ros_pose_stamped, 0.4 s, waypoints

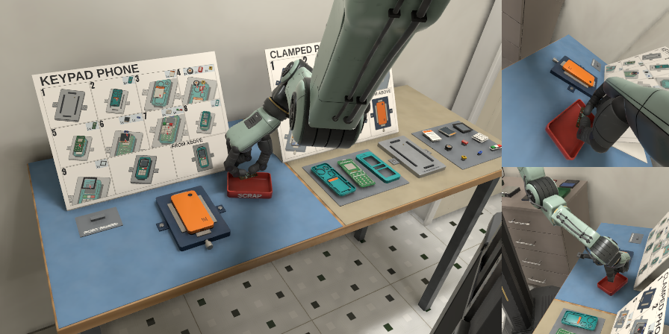R 424 -336 42, 0 -1 -100, 57 82 0, 0, tips 23 43 128, 24 68 131, 8 53 76, -13 51 68. Camera -8 363 682, 41 -68 -60, -83 -56 7
pose: {position: {x: 0.4240, y: -0.3357, z: 0.0421}, orientation: {x: 0.299, y: 0.954, z: -0.003, w: 0.001}}
gripper: {position: 0.0000}
thumb: {thumb_x: 0.0225, thumb_y: 0.0432, thumb_z: 0.1284}
index: {index_x: 0.0245, index_y: 0.0677, index_z: 0.1306}
middle: {middle_x: 0.0081, middle_y: 0.0533, middle_z: 0.0761}
ring: {ring_x: -0.0134, ring_y: 0.0508, ring_z: 0.0675}

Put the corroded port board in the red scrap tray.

pose: {position: {x: 0.4178, y: -0.3372, z: 0.0096}, orientation: {x: 0.294, y: 0.956, z: -0.004, w: -0.003}}
gripper: {position: 0.0006}
thumb: {thumb_x: 0.0233, thumb_y: 0.0491, thumb_z: 0.1254}
index: {index_x: 0.0257, index_y: 0.0624, index_z: 0.1277}
middle: {middle_x: 0.0081, middle_y: 0.0532, middle_z: 0.0764}
ring: {ring_x: -0.0134, ring_y: 0.0509, ring_z: 0.0675}
